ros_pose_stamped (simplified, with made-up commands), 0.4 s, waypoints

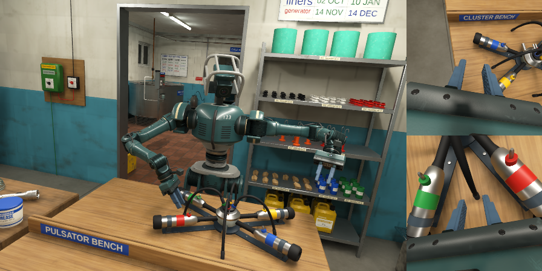R 469 -63 67, 2 55 -84, 100 -1 1, 32. L 421 503 258, 65 -26 -71, -36 -93 1, 32. Base. Camera 1449 230 633, -95 -21 -24, -23 97 8
right_pose: {position: {x: 0.4691, y: -0.0626, z: 0.0674}, orientation: {x: -0.680, y: -0.675, z: -0.207, w: 0.196}}
right_gripper: {position: 0.0320}
left_pose: {position: {x: 0.4208, y: 0.5028, z: 0.2576}, orientation: {x: 0.909, y: -0.171, z: 0.373, w: 0.073}}
left_gripper: {position: 0.0320}
base: {forward: 0.0000, left: 0.0000, turn_left: 0.000}

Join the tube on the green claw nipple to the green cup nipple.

right_pose: {position: {x: 0.4732, y: -0.0386, z: 0.0246}, orientation: {x: -0.679, y: -0.676, z: -0.221, w: 0.182}}
left_pose: {position: {x: 0.4209, y: 0.5029, z: 0.2575}, orientation: {x: 0.909, y: -0.170, z: 0.373, w: 0.073}}
